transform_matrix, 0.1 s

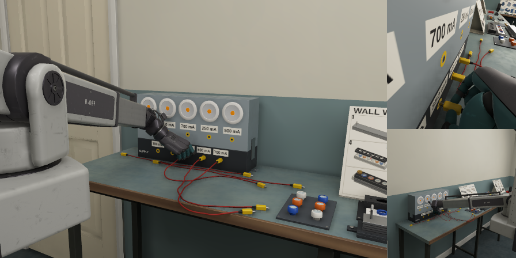R 808 188 851, 49 6 -87, 10 -99 -1, 0, tips 16 36 104, 19 58 103, 7 33 70, -8 28 65, -17 31 56. Base. Camera -220 -567 1205, 81 56 -18, 57 -82 1
matrix: 0.864 0.102 0.492 0.808 0.085 -0.995 0.056 0.188 0.495 -0.007 -0.869 0.851; gripper: 0.000; thumb: 0.016 0.036 0.104; index: 0.019 0.058 0.103; middle: 0.007 0.033 0.070; ring: -0.008 0.028 0.065; little: -0.017 0.031 0.056
base: 0.000 0.000 0.000

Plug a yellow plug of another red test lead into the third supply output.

matrix: 0.856 0.093 0.509 0.814 0.078 -0.996 0.051 0.190 0.511 -0.004 -0.859 0.850; thumb: 0.020 0.061 0.085; index: 0.025 0.034 0.081; middle: 0.007 0.033 0.071; ring: -0.008 0.029 0.063; little: -0.017 0.031 0.057
